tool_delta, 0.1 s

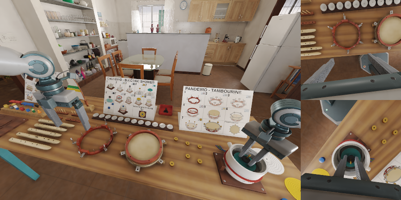R 420 472 252, 0 100 0, -35 0 94, 29. L -337 349 331, 0 100 0, 99 0 -15, 128. Base. Camera 586, 0 55 83, 100 0 0

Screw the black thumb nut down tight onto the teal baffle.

R500500500500500566471 L500500500500500500500 B500500500
